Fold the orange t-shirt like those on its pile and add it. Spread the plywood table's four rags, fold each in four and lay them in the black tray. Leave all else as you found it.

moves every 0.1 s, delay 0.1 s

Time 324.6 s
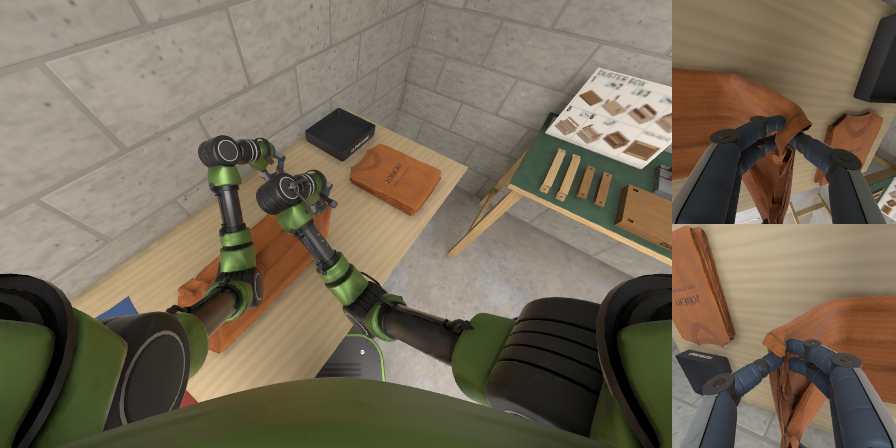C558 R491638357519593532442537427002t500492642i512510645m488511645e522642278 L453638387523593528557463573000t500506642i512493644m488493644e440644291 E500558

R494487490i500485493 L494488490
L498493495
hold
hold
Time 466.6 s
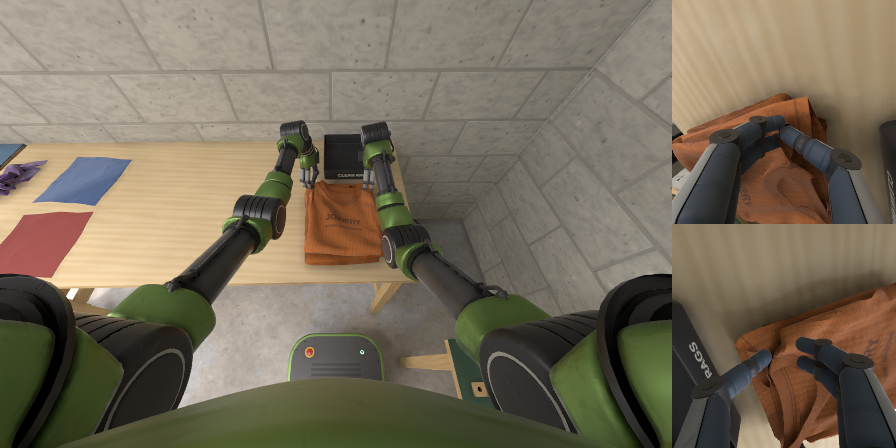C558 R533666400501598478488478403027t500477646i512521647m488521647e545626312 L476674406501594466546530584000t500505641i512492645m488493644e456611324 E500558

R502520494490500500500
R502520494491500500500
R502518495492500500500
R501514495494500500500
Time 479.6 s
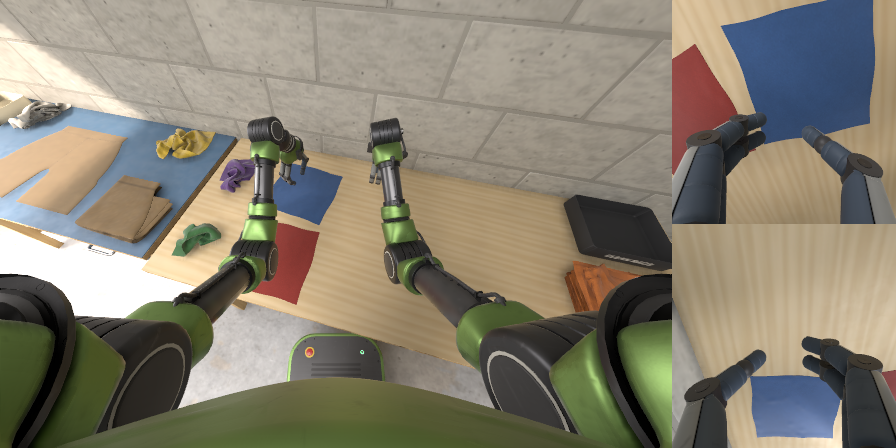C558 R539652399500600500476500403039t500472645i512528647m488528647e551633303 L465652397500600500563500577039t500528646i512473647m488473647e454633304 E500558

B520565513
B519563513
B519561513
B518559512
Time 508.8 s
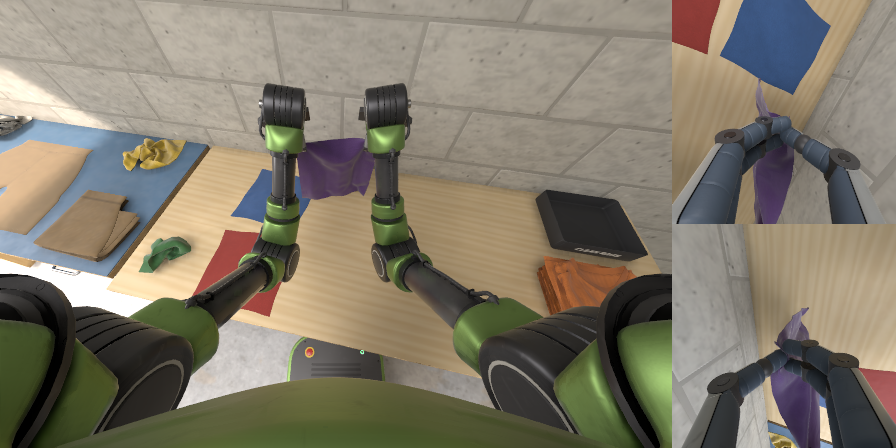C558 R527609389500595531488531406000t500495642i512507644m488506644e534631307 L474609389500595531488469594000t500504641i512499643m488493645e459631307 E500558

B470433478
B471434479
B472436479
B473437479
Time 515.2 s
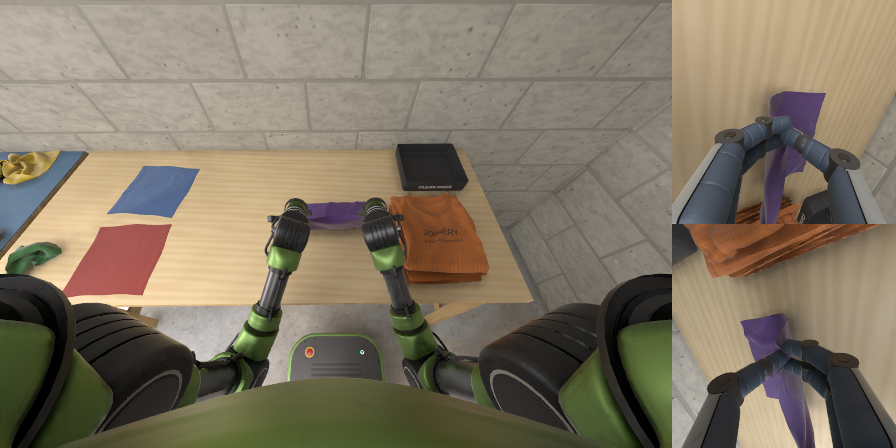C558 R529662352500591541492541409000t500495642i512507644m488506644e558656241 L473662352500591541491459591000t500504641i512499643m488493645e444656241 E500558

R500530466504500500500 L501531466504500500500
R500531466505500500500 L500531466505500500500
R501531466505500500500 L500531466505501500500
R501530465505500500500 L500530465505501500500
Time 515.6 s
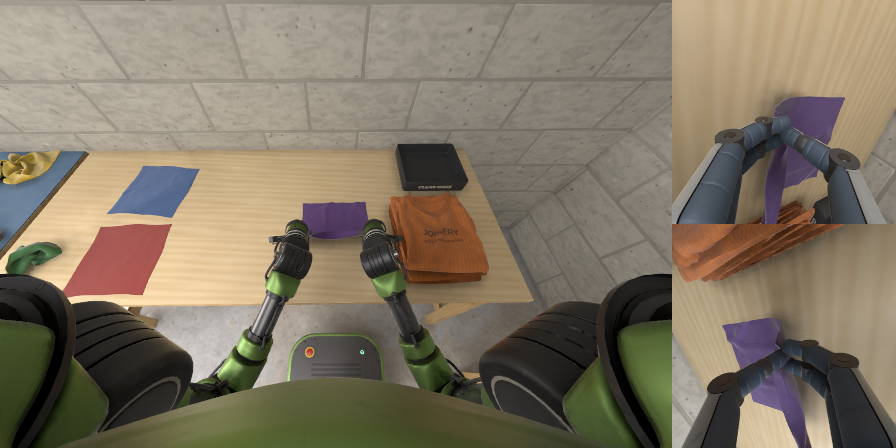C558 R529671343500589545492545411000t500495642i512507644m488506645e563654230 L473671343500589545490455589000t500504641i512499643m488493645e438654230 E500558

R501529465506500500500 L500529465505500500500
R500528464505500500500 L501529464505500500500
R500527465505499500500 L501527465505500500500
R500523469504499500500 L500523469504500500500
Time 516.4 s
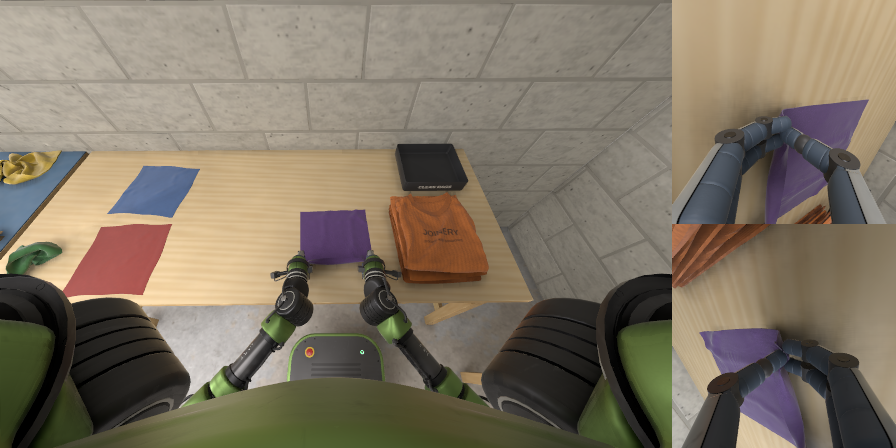C558 R529685325500585553492553415000t500495642i512507644m488506645e581647213 L473685325500585553491447585000t500504641i512499643m488493645e420647215 E500558

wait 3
L500499499
hold
R500499500
R500498499499500500500t500515492i500488495m500488494 L500499499
R500498498t500510496i500491497m500491497 L500498498499500500500t500490495i500505498m500511495
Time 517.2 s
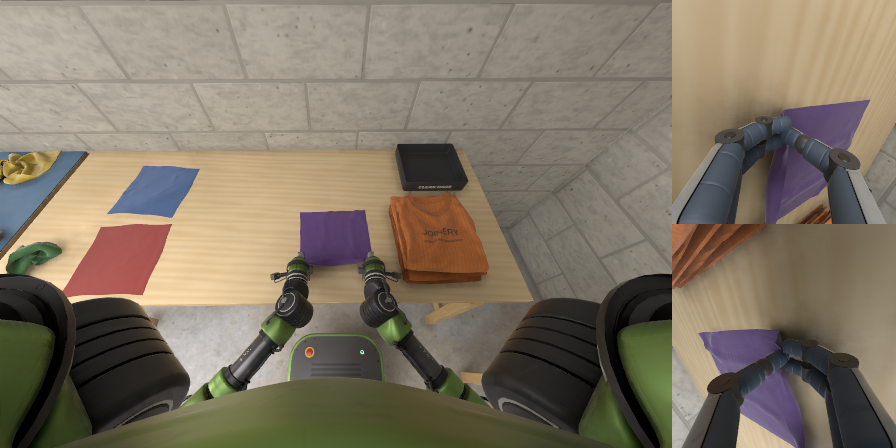C558 R529686324500585553492553415000t500495642i512507644m488506645e582646213 L473686324500585553491448585000t500504641i512499643m488493645e419646215 E500558

R500497497498500500500t500508496i500493497m500493497 L500497497t500501501i500496502m500502500
R500497497t500504498i500496498m500496498 L500497496498500500500t500508504i500490504m500495502
R500497496498500500500t500496501i500502500m500503500 L500498496498500500500t500511504i500488503m500492502
R500498496497500500500t500491503i500506502m500507502 L500498496497500500500t500511503
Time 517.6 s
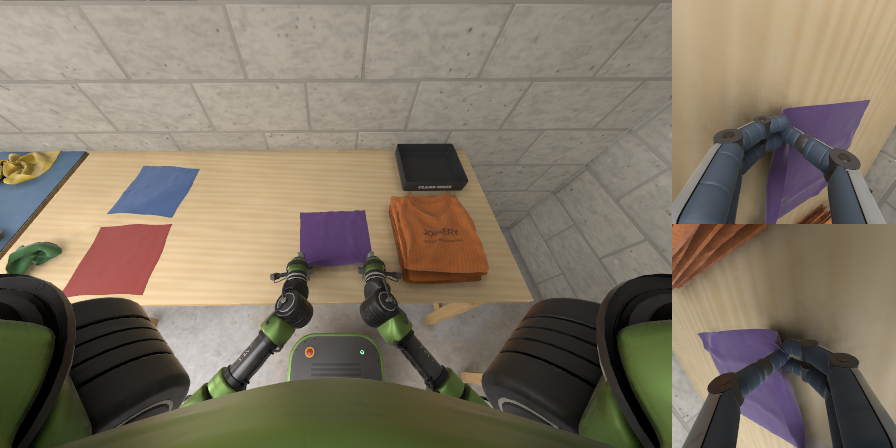C558 R529685324500586552492551415000t500494642i512507645m488507645e582646213 L473685324500586552491448585000t500506643i512495644m488492645e419646214 E500558

R500499495496500500500t500489503i500508502m500509502 L500499496496500500500t500506501i500494501
R500499496494500500500t500491502i500508502 L500499496494500500500t500503500i500496500m500497500
R500500495493500500500t500494501m500505500 L500499495493500500500t500503500i500496500m500497500
R500499495493500500500i500504500m500503500 L500499495493500500500m500497500
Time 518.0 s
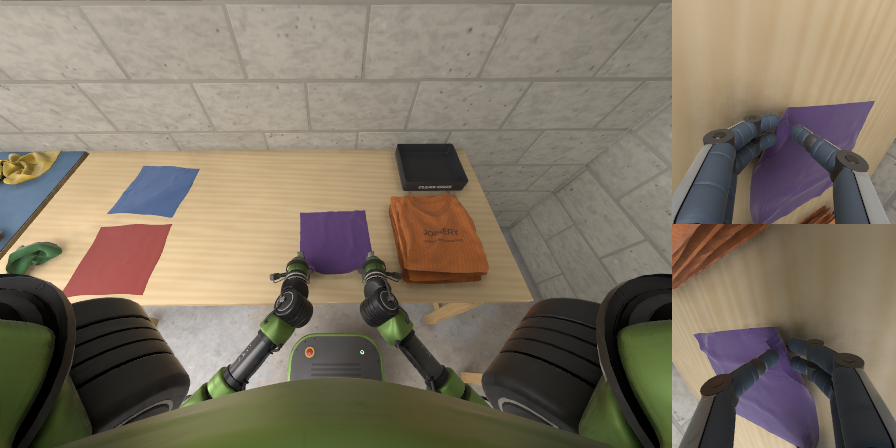C558 R529685322500588547492547412015t500484645i512515646m488515647e581647213 L473685322500588547491453588015t500517646i512485646m488485647e419647215 E500558

R500499494492500500500t500497500i500504500m500504500 L500499493492500500500t500503500i500496500m500496500
R500499490489500500500m500503500 L500500490489500500500
R500500485486500500500t500498500 L500500485486500500500t500502500
R500501479484500500500 L501501479484500500500
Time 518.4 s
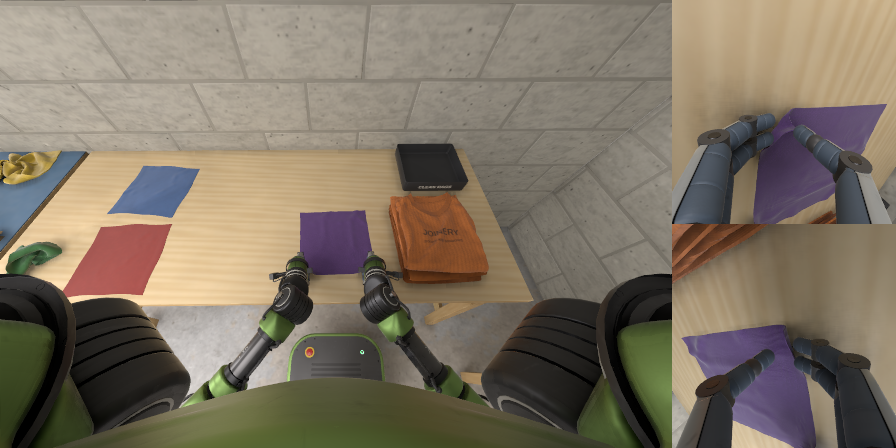C558 R529685320500592540492540409021t500481645i512519647m488519647e580647214 L473685320499591540491460591021t500519646i512482646m488481647e421647215 E500558

R500500476483500500500t500499500m500501500 L501500476483501500500i500499500
R500497474484500500500 L501497474484501500500
R500493475486500500500 L500493475486500500500
R500491479490500500500 L500490480490500500500
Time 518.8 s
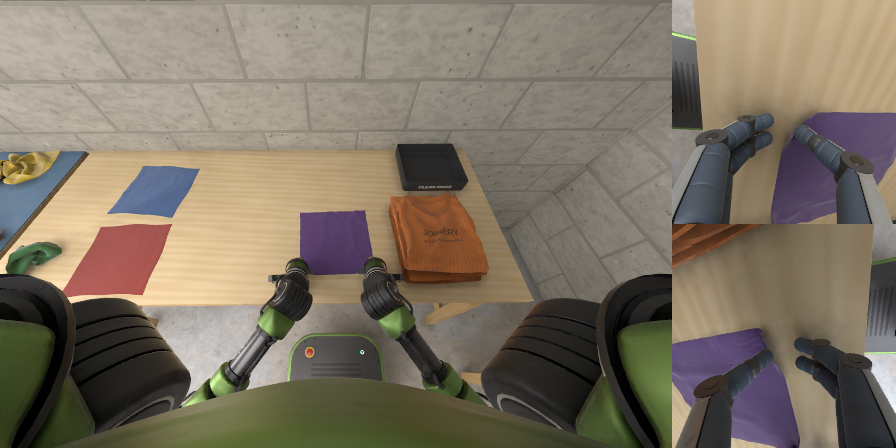C558 R529685313500597524492524403023t500479646i512520647m488520647e579648215 L473685313499597524491476597023t500521646i512480646m488480647e422648216 E500558

R500490485493500500500 L500490485493500500500
R500492491 L500492491
hold
L501498498499500500500
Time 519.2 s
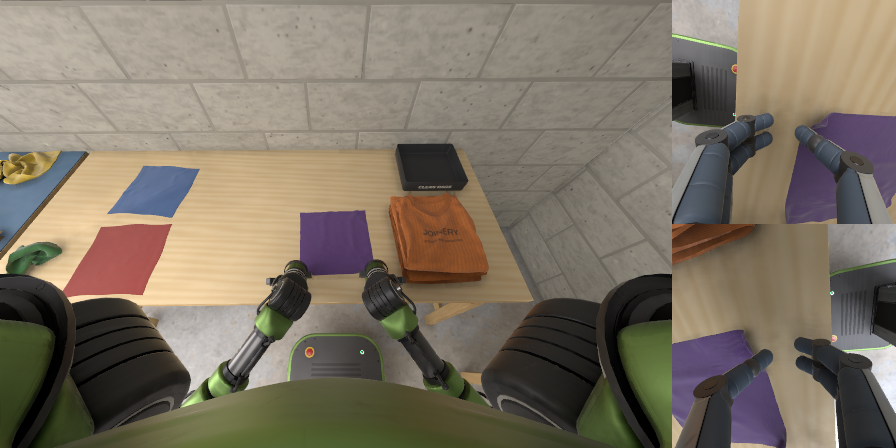C558 R529682308500599515492515401024t500479645i512520647m488520647e579648215 L473682307499599515491485598023t500521646i512480646m488480647e422648216 E500558

R500499499499500500500
hold
hold
R500500500
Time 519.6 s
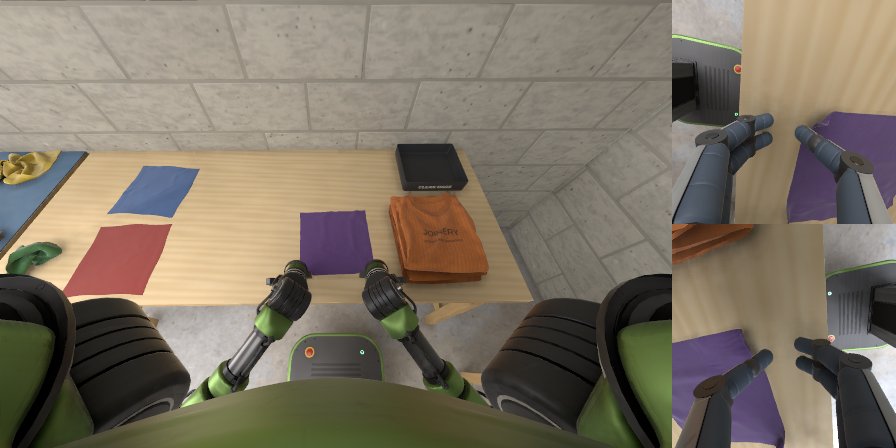C558 R529682307500599514492514401024t500479645i512520647m488520647e579648215 L473682307500599514491486599023t500521646i512480646m488480647e422648217 E500558

hold
R500500501 L499500500
R500500501 L499500501
hold
hold
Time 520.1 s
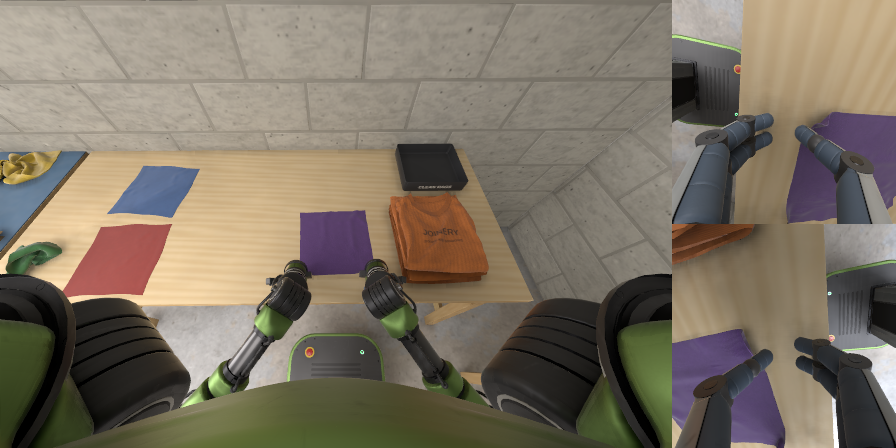C558 R529682307500599514492514401024t500479645i512520647m488520647e578648216 L473682307499599514491486599023t500521646i512480646m488480647e422648217 E500558

hold
R501490503499501500500t500499500i500501500 L499490503499497499500t500501500m500499500
R502480508498503500500i500502500m500501500 L498480509497494499500t500502500i500499500m500498500
R503467519496505500500t500499500 L494467520496491499500
R504459530496506501500t500499500m500502500 L490459532495489498500i500498500
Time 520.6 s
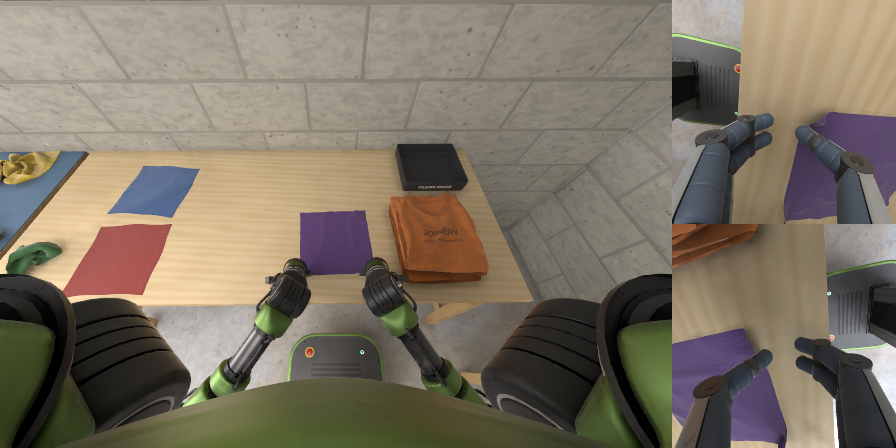C558 R530678309500599513490513401025t500478646i512521647m488520647e575650219 L473678309500599513487487598025t500522646i512480646m488479647e426650220 E500558

R505458541496506501500t500499500 L486458541496486498500
R506461550498505500500t500499500i500501500 L484461547498483498500t500501500m500499500
R506466556499505500500 L482466551499482499500
R505470560500504500500t500499500 L480470553500483499500
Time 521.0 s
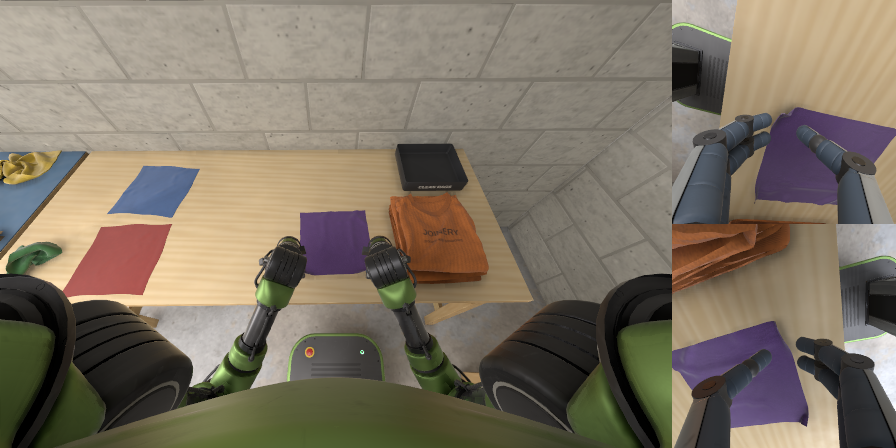C558 R531667319500600509484509402027t500478646i512522647m488522647e564654230 L469667319501600509475492596027t500523646i512478646m488478647e437654231 E500558

R505472563500504500500 L479472554500484499500
R505474563 L479475552500486499500
R504478555500502500500 L482479545500488500500
R503483543501502500500 L486483536501491500500
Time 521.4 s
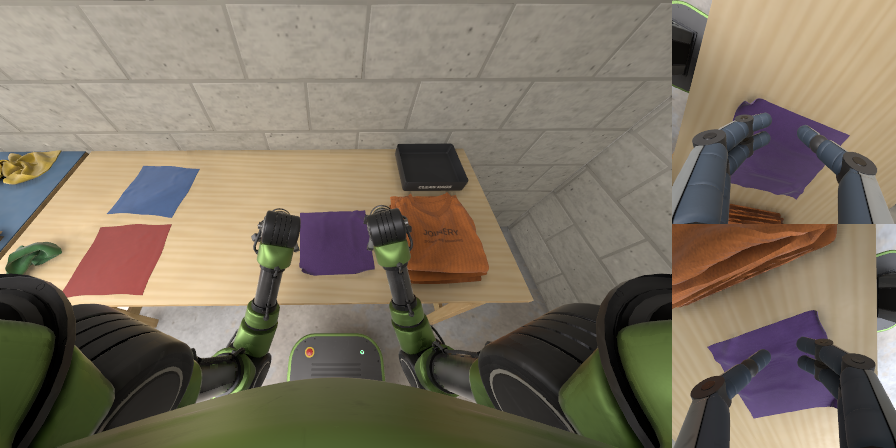C558 R532659338500600508480508402029t500477646i512522647m488522647e553655252 L463659336501600508458493590028t500523646i512478646m488478647e447656250 E500558

R502489526 L491489522
R502494513 L495493510
R501497504
hold
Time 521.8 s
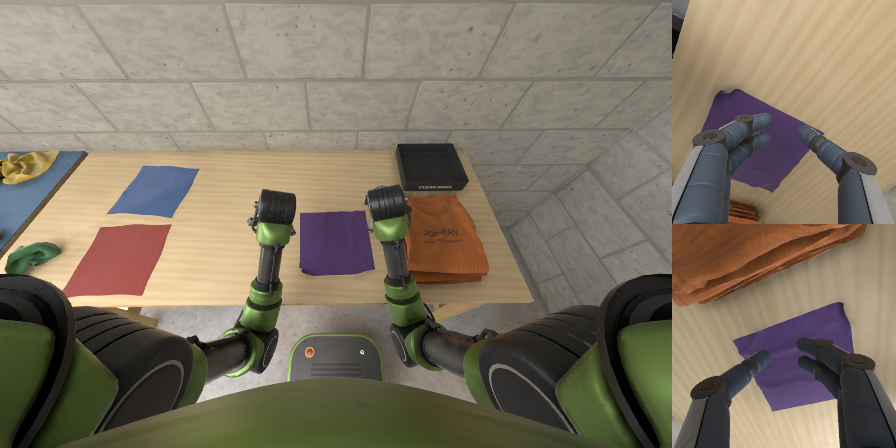C558 R533654349500600509478508403029t500477646i512522647m488522647e550654263 L460654345500600509451492587028t500523646i512478646m488478647e450654260 E500558

hold
L500500500
hold
B500503501
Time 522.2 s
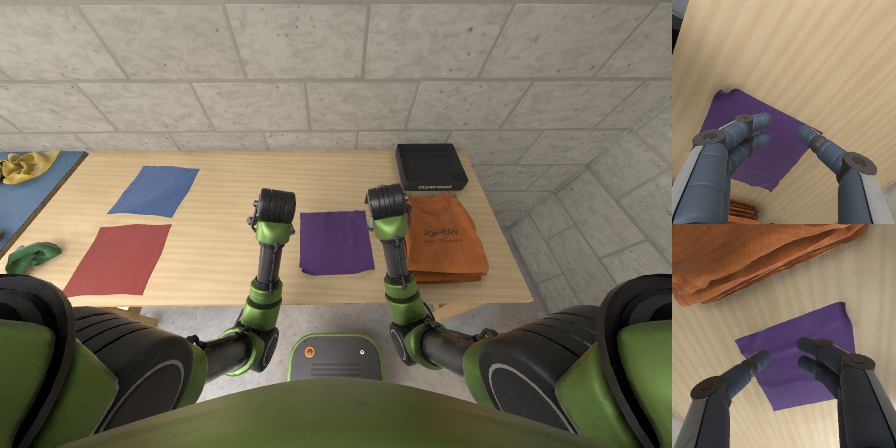C558 R533654350500600509478509403029t500477646i512522647m488522647e550654263 L460654345500600509451492587028t500523646i512478646m488478647e450654260 E500558

B501507502
B502513503
B503519504
B503524506
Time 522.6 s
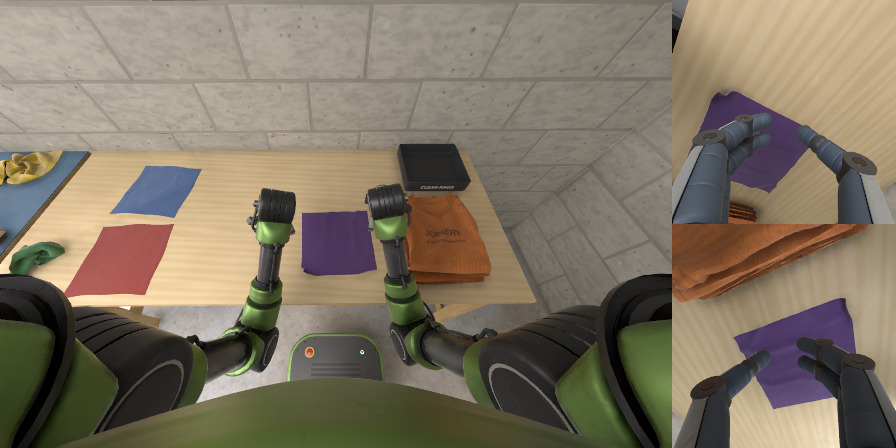C558 R533654350500600509478509403029t500477646i512522647m488522647e549654263 L459654345500600509451492587028t500523646i512478646m488478647e449654261 E500558

B504529508
B505534509
B505539510
B505543511
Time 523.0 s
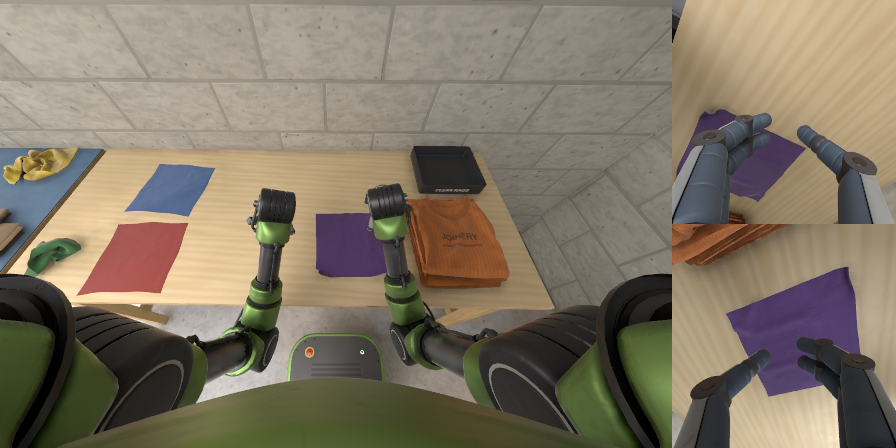C558 R533654350500600509478509403029t500477646i512522647m488522647e549654263 L459654345500600509451492587028t500523646i512478646m488478647e449654260 E500558

B506547512
B507551513
B508556514
B508559515
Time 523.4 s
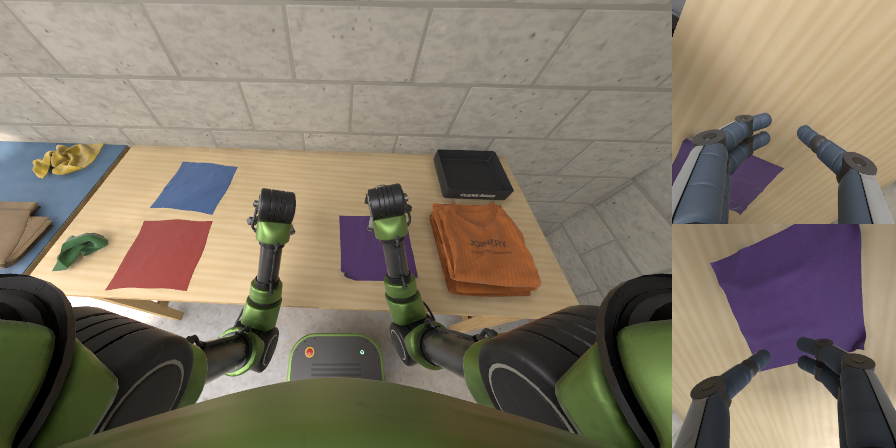C558 R533654350500600509478509403029t500477646i512522647m488522647e546654264 L459654345500600509451492587028t500523646i512478646m488478647e446654261 E500558

B508562516
B508565517
B509568517
B509570517
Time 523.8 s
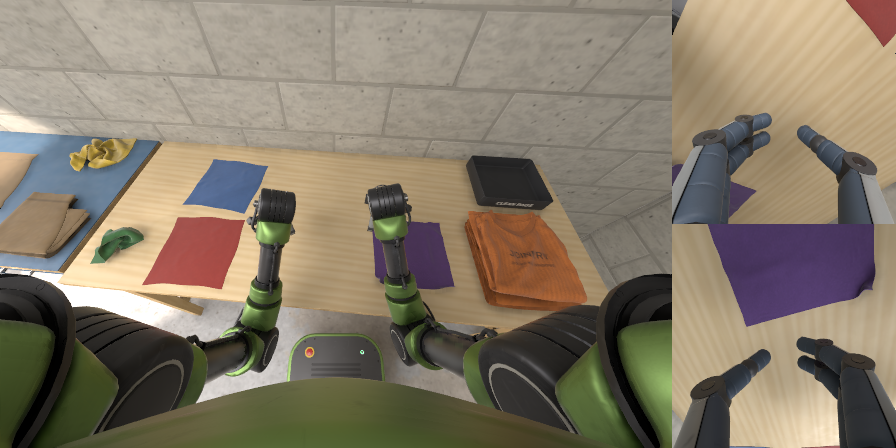C558 R533654350500600509478509403029t500477646i512522647m488522647e550654263 L459654345500600509451492587028t500523646i512478646m488478647e450654260 E500558

B509571518
B509573519
B509574519
B509574519
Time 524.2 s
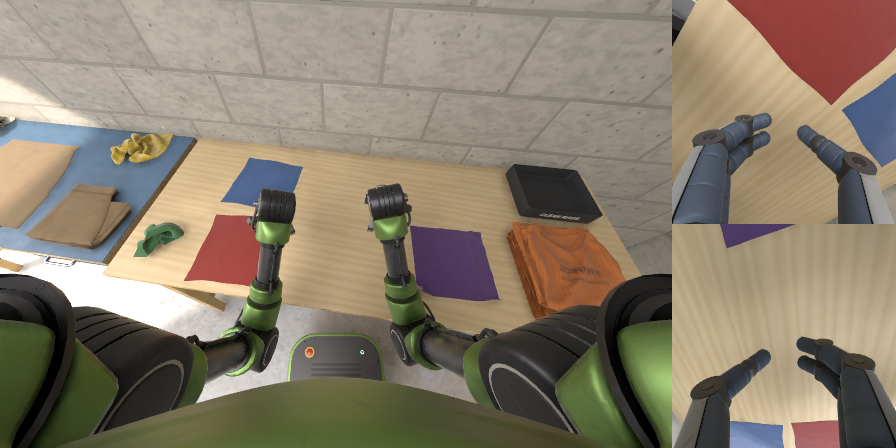C558 R533654350500600509478509403029t500477646i512522647m488522647e550654263 L459654345500600509451492587028t500523646i512478646m488478647e450654260 E500558

B509574519
B509575519
B509574519
B509573519
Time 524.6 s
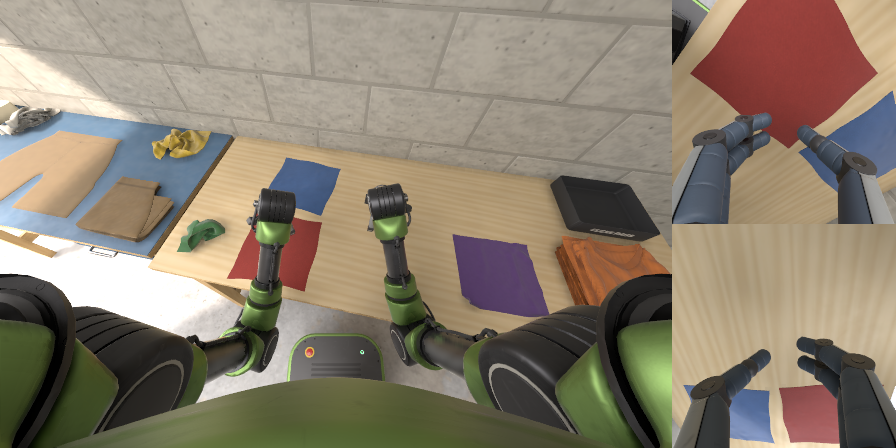C558 R533654350500600509478509403029t500477646i512522647m488522647e546654264 L459654345500600509451492587028t500523646i512478646m488478647e446654260 E500558

B509571518
B509570517
B509568517
B509565517
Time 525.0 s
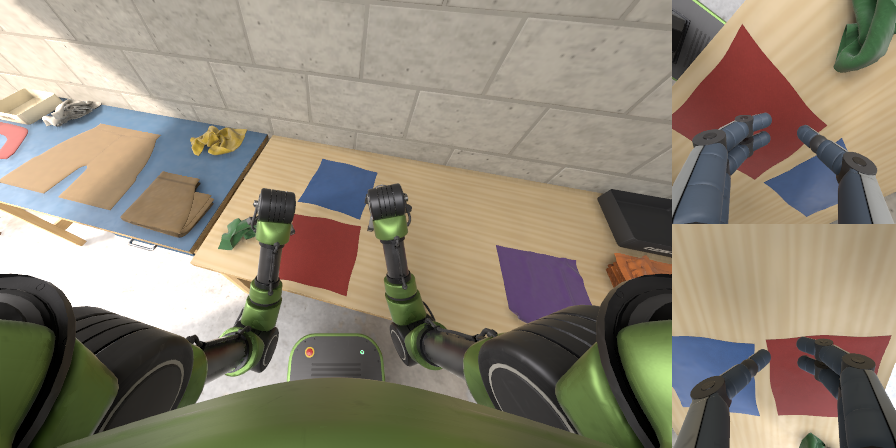C558 R534654350500600509478509403029t500477646i512522647m488522647e550654263 L460654345500600509451492587028t500523646i512478646m488478647e450654260 E500558

B508562516
B507559515
B507555514
B507551513
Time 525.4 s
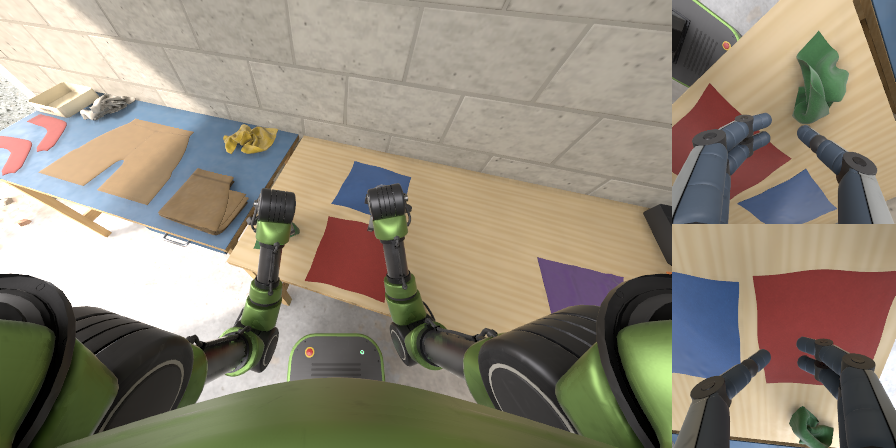C558 R534654350500600509478509403029t500477646i512522647m488522647e550654263 L460654345500600509451492587028t500523646i512478646m488478647e450654260 E500558

B506548512
B506544511
B505539510
B505533509
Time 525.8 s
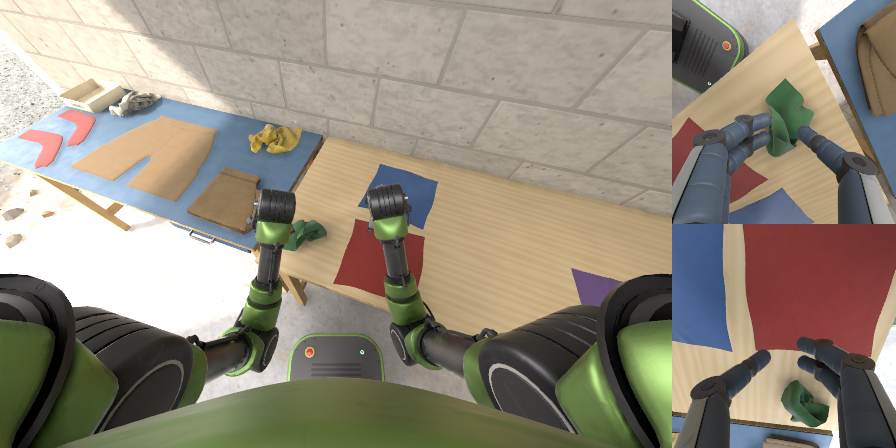C558 R534654350500600509478509403029t500477646i512522647m488522647e551654263 L460654345500600509451492587028t500523646i512478646m488478647e450654260 E500558

B504528508
B503524506
B502519504
B502513503
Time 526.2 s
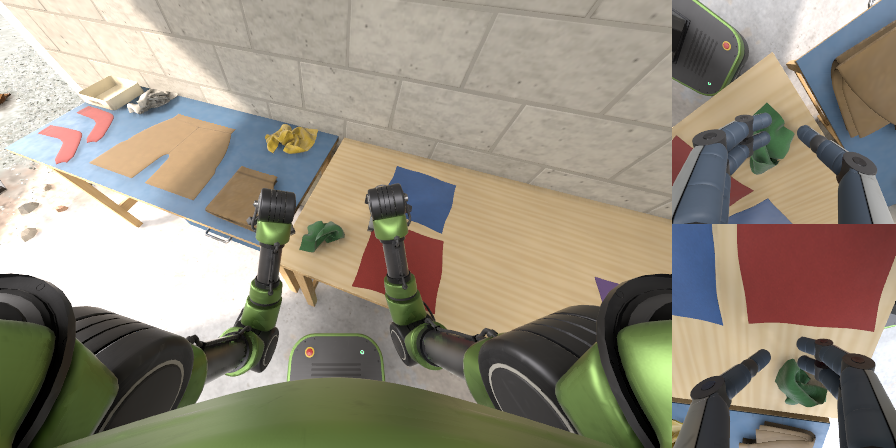C558 R534654350500600509478509403029t500477646i512522647m488522647e551654263 L460654345500600509451492587028t500523646i512478646m488478647e450654260 E500558

B501507502
hold
hold
hold
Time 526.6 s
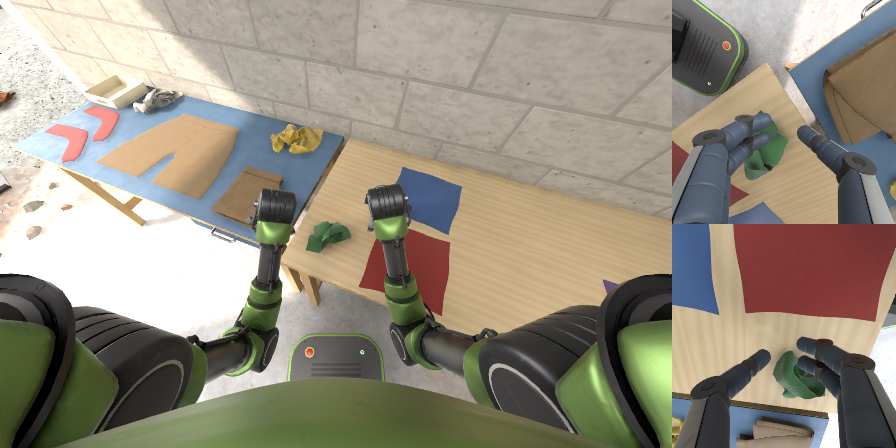C558 R534654350500600509478509403029t500477646i512522647m488522647e551654263 L460654345500600509451492587028t500523646i512478646m488478647e451654260 E500558

hold
hold
L503504499500503500500
L508510499499506500500
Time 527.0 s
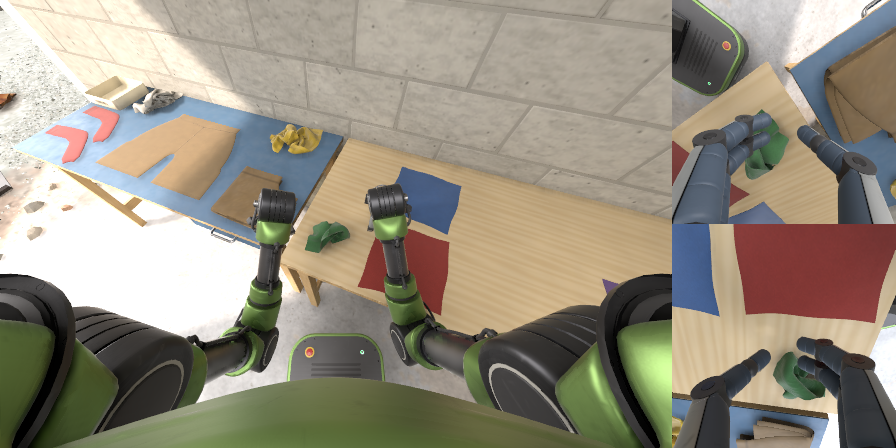C558 R533654350500600509478509403029t500477646i512522647m488522647e550654263 L459654345500600509451492587028t500523646i512478646m488478647e450654260 E500558

L515518498498511501500
L520524498497515501500
L523528497497518501500
L523530497497519501500
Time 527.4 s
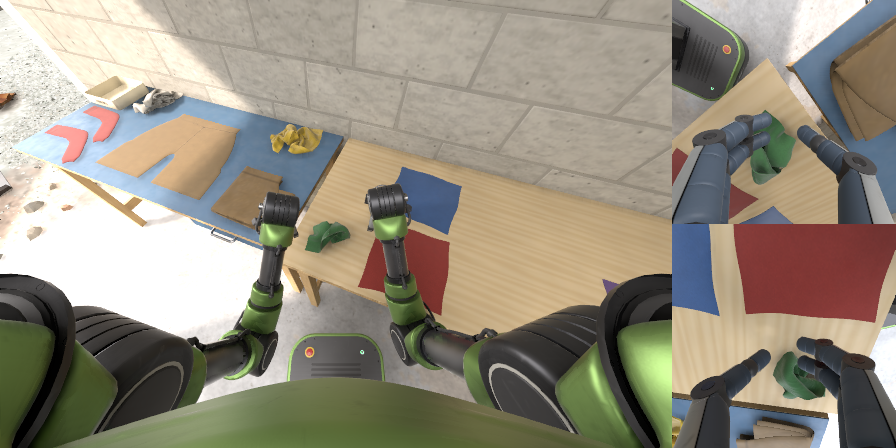C558 R533654350500600509478509403029t500477646i512522647m488522647e550654263 L464660345500600507462494592028t500523646i512478646m488478647e449655257 E500558

L523532497497519501500
L522532497497518500500
L522533496497517500500
L521533496497517500500
